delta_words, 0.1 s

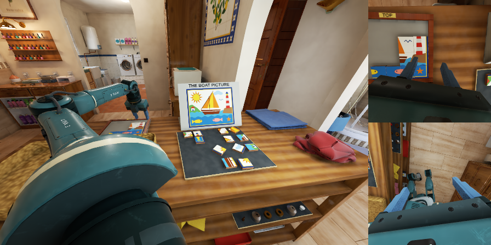R 392 44 -92, 0 100 0, 55 0 -84, 110. L -253 341 656, 4 95 30, 99 0 -13, 58. Base. Head 57 30. Camera 442, 0 50 87, 100 0 0

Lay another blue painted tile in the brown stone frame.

R right 0 L right 55 up 3 near 32 tipnear 2 cw 9 tipleft 1 B500500500
